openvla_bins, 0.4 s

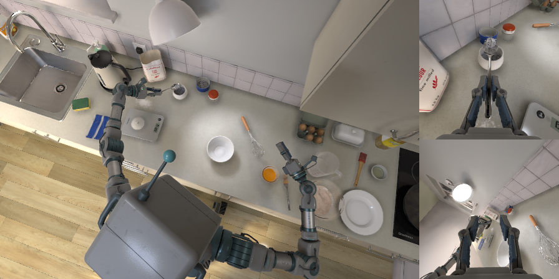R 325 27 1080, -48 -86 21, 45 -4 89, 44. L -295 -276 1374, 79 -8 61, 32 90 -29, 9. Base. Camera 2196, 1 -31 -95

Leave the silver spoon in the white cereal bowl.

128 128 128 128 128 128 118 147 139 123 127 131 135 1 128 128 128
